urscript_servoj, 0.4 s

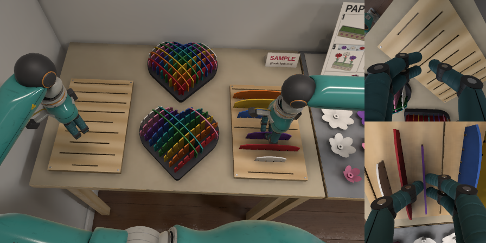R joints 131 53 -89 113 101 -78 82, 448 -42 68, 6 0 -100, 99 9 6, 1, tips 0 -11 146, 12 8 147, -12 8 147. L joints -18 94 66 110 -77 105 73, 358 481 141, 1 0 -100, 64 77 1, 10, tips 0 14 146, 12 -13 146, -12 -13 147. Torso joints 354. Base. Camera 58 170 819, 46 5 -89, 12 -99 1
servoj([2.2882, 0.9199, -1.5503, 1.9754, 1.7560, -1.3663, 1.4302]) # right
rq_move(252) # right
set_thumb([0.000, -0.011, 0.146]) # right
set_index([0.012, 0.008, 0.147]) # right
set_middle([-0.012, 0.008, 0.147]) # right
servoj([-0.3180, 1.6483, 1.1563, 1.9273, -1.3468, 1.8376, 1.2656]) # left
rq_move(235) # left
set_thumb([0.000, 0.014, 0.146]) # left
set_index([0.012, -0.013, 0.146]) # left
set_middle([-0.012, -0.013, 0.147]) # left
set_torso([0.354])
set_base([0.000, 0.000, 0.0000])

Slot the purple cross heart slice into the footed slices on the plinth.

servoj([2.3620, 0.9388, -1.4756, 1.9307, 1.8620, -1.4633, 1.3749]) # right
rq_move(255) # right
set_thumb([0.000, 0.013, 0.134]) # right
set_index([0.012, -0.009, 0.139]) # right
set_middle([-0.012, -0.007, 0.140]) # right
set_middle([-0.012, -0.012, 0.146]) # left
set_base([0.000, 0.000, -0.0001])
